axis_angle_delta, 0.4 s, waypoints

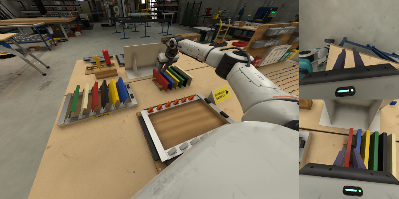R 677 -522 121, 49 -7 -87, -22 -97 -4, 32. L 391 350 168, 0 0 -100, 97 22 0, 29. Base. Head -34 43. Camera 139 -47 486, 60 -41 -68, -57 -82 0

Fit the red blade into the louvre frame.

right position: 0.0 0.2 -4.7; rotation: -0.90 -0.39 -0.20 0.7
left position: 0.0 0.0 0.0; rotation: -0.80 0.54 0.24 0.1
base: 0.0 0.0 0.0
head: 0.1 0.0
